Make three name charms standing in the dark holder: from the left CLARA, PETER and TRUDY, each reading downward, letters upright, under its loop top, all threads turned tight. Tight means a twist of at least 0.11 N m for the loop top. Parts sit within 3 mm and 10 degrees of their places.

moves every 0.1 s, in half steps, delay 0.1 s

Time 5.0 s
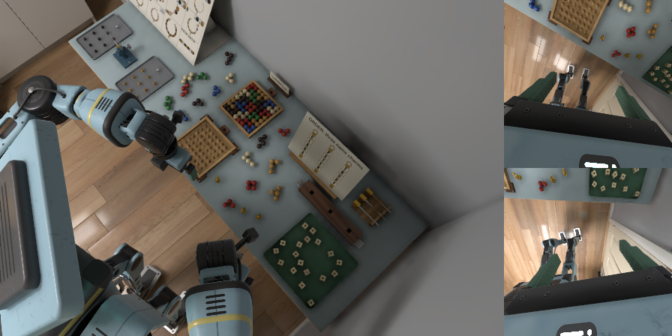C571 R474743270500600500583500444110e477660199 L438752341500600500583500444110e367708369

hold
B503500500
B511502500
B522504501
B534505502
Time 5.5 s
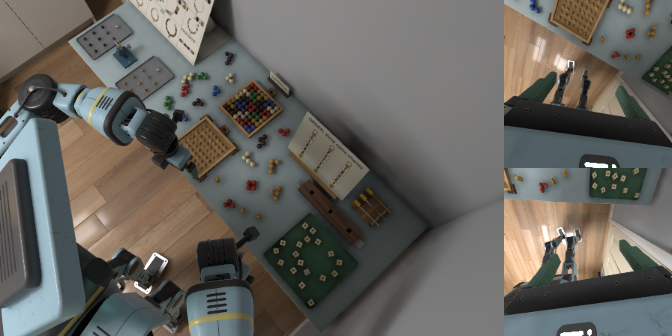C571 R475742274500600501583500444110e479660203 L439752344500600501583500444110e368708373

B544506502
B551507502
B557509502
B561509502
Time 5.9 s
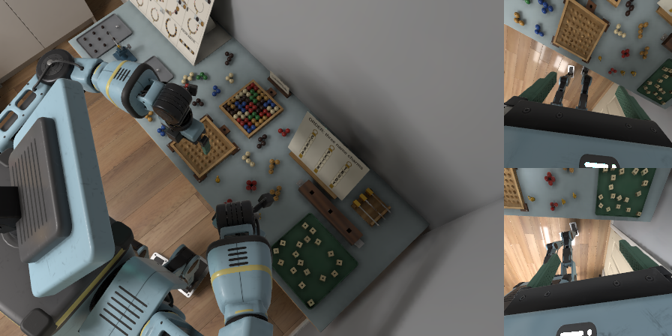C571 R485743295500600500584500445110e489660224 L449752366500600501584500445110e377708393

B563510503
B564510503
B562509502
B558508502
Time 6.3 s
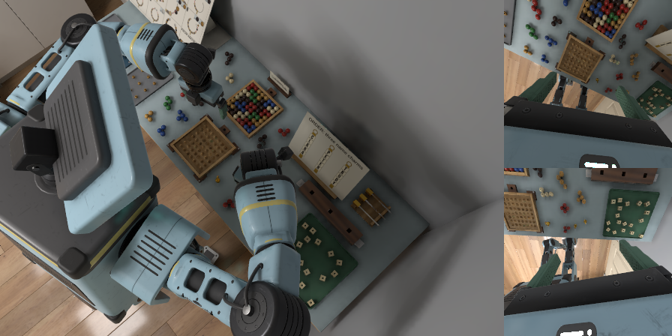C571 R497743323500600500584500446110e502660251 L460752393500600500584500446110e388708419

B552508502
B545507502
B536505502
B526504501
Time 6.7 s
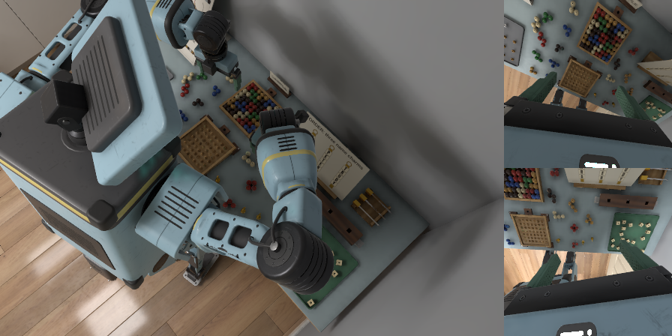C571 R507743344500600500584500446110e511660271 L469752414500600500584500446110e396708438

B515503500
hold
hold
hold
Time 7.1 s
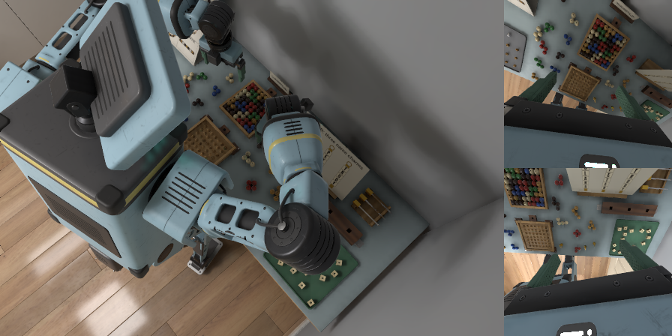C571 R507742345500600500584500446110e512660274 L469752415500600500584500446110e398708442

hold
hold
hold
hold
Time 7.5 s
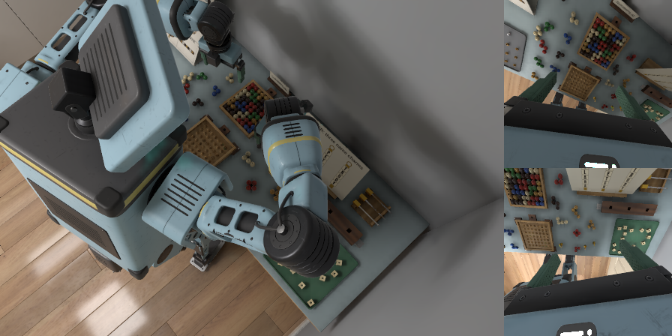C571 R507743346500600500584500446110e512660274 L470752416500600500584500446110e398708441

hold
hold
hold
R528494494507486501491 L476500510
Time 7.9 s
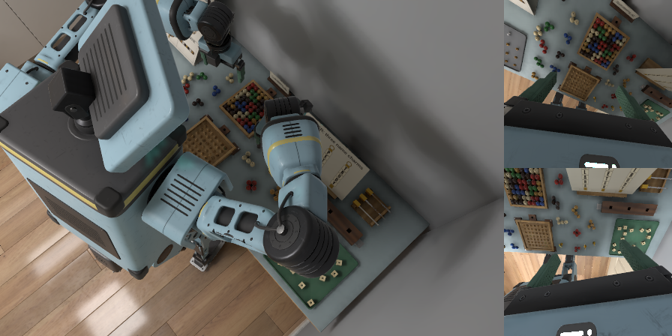C571 R507743345500600500584500446110e512660274 L469752416500600500584500446110e398708441

R559488485516472502473 L449500518
R584484479522460501500e517586414 L426500526
R600482474527448501478e509590420 L411500532
R606488473529444501500e502582434 L403500538
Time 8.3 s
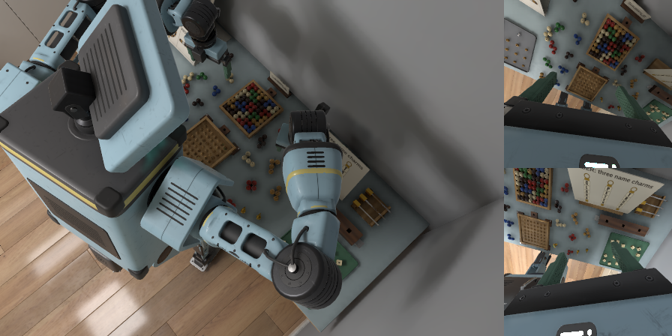C571 R524739341495599516596509475069e515677257 L454752421501600501584500446110e383709449

R604494474529444501500e501566458 L403502538
R605500472527444501483e509562474 L400500537
R606508469528446499500e524580490 L399498538
R599530472526450500488e529580501 L399500538
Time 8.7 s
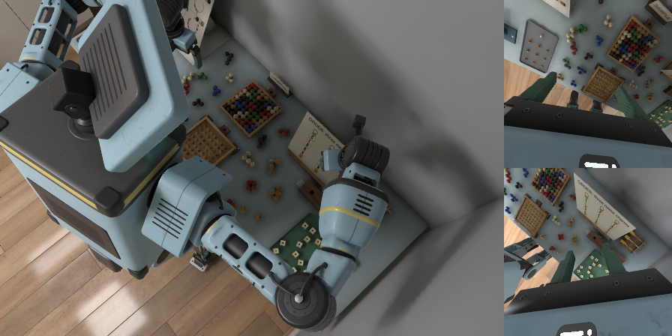C571 R549740335482592536597510524041e517694250 L430752431501600501584500446110e361710455

R582570478522456499500 L399500538
R560604483515468500495 L410500535
R544618485511478500500 L433500527
R536624487508482499495 L459502516
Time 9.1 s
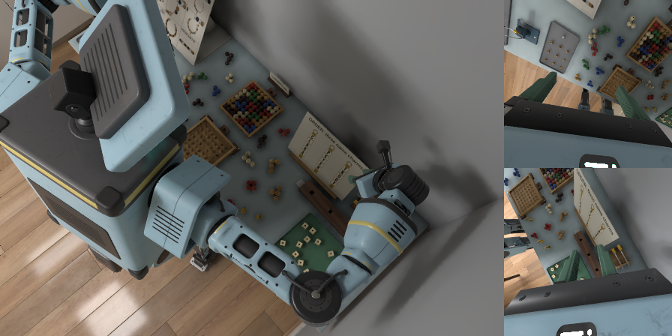C571 R561759332472587541589507545034e523703254 L414752438501600500584500446110e340712455

R534628487508482499500 L481500506
R532626488508484499495
R532626488508484499500
R530622489508484499496
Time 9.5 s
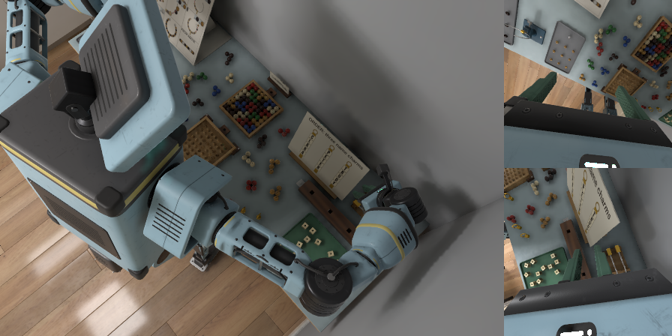C571 R568786330467584543582503557024e529713261 L411752439500600500584500446110e337712455

R529620487506484499500
R526606489506488499500
R517578493504492498500
R509548496502496499500
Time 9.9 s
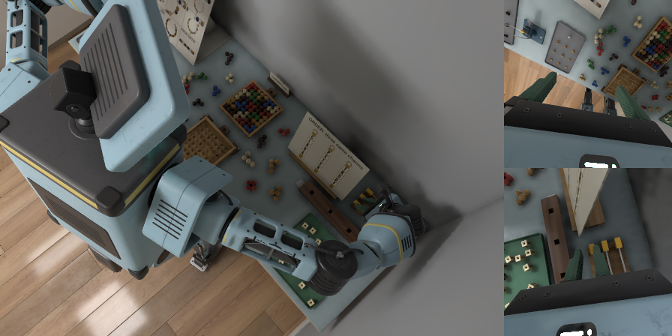C571 R573809328462582543576500565020e534727271 L411752439500600500584500446110e337712455

R503520497
hold
hold
hold
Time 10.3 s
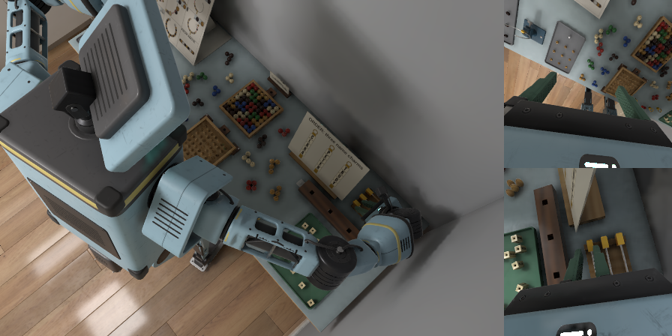C571 R573812328462582544576500565020e534729273 L411752439500600500584500446110e337712455

hold
R504516505499498498500
R506532508
R502536506
R503528501
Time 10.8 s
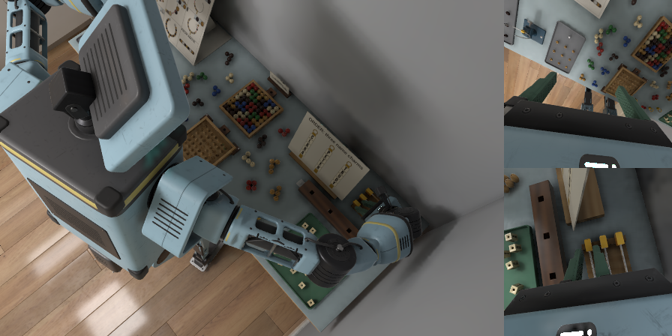C571 R574816329462582543575500566020e534733276 L411752439500600500584500446110e337712455

R500516500
hold
hold
R500500500498500501480
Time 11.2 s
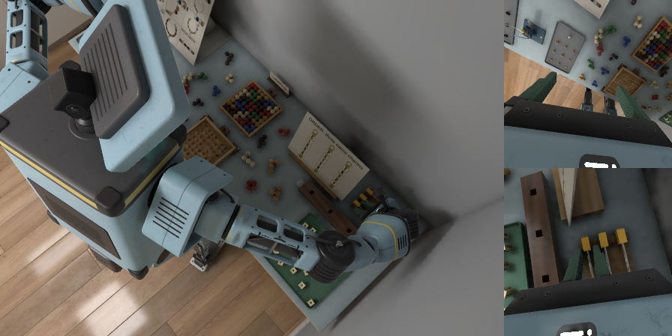C571 R574819329462582543575500566020e534734277 L411752439500600500584500446110e337712455

hold
R500500500500500500500
hold
hold
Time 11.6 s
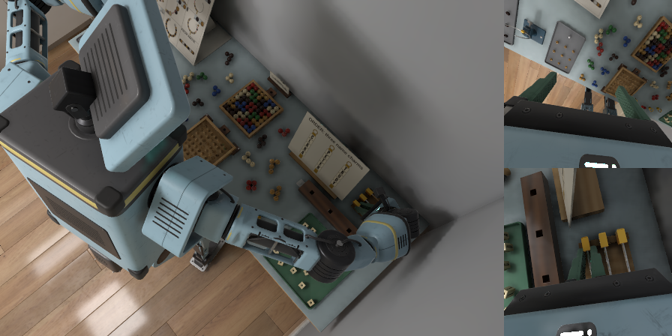C571 R574819329462582543575500566011e534734277 L411752439500600500584500446110e337712455

hold
R500476500
R498450496497498499500
R492438471483488492500
R479444442465474485500
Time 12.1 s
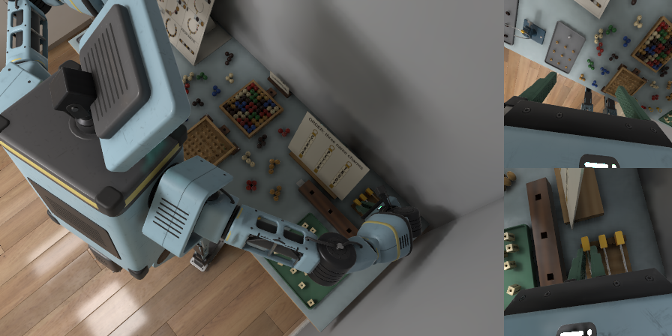C571 R574812328463584540574501567011e534727272 L411752439500600500584500446110e337712455

R476470419451464478500
R475498408444460472500
R481510412444456467500
R490508422447452464500
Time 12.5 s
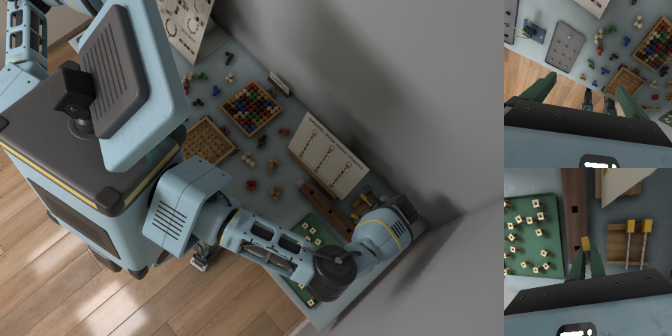C571 R568808307479597491552519584011e531718264 L411752439500600500584500446110e337712455

R501502436455448461500
R509498455465444459500
R509498481476440456500
R504498505485438454500
